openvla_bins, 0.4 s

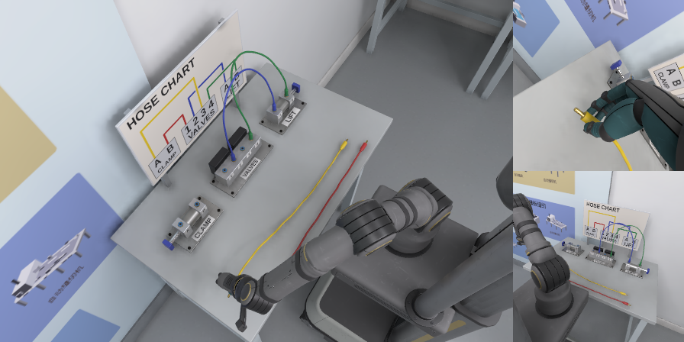R -68 320 1088, 13 39 91, -84 -45 31, 8, tips 13 27 105, 21 47 105, 5 49 105. Base. Camera 1152, -7 -50 -86

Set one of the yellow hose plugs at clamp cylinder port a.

106 98 123 173 140 99 0 128 128 128 128 128 128 128 128 128 128 128 128
